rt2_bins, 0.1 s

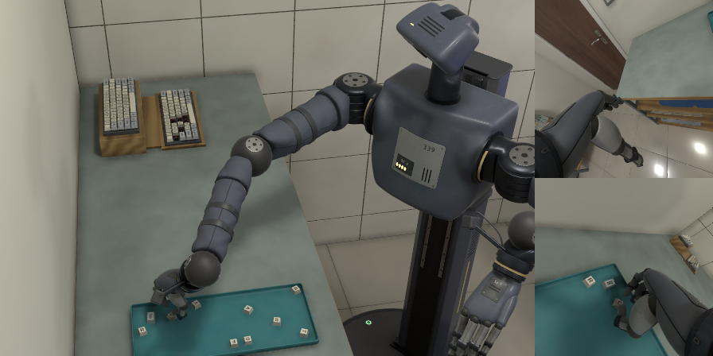R 679 -246 23, 1 0 -100, -8 -100 0, 8, tips 18 30 107, 18 64 108, 6 43 74, -10 40 66, -21 39 59. L 460 351 223, 0 0 -100, -100 0 0, 96, tips 15 12 123, 21 -106 124, 4 -106 125, -13 -107 122, -28 -104 102. Base. Camera 1396 694 1284, -59 -54 -61, -68 74 1

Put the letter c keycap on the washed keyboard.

0 128 128 124 128 128 128 232 128 128 128 128 128 128 128 128 128 128 128 128 128 128 128 128 128 128 128 128 128 0 128 128 128 128 128 128 128 128 128 128 128 128 128 128 128 128 128 128
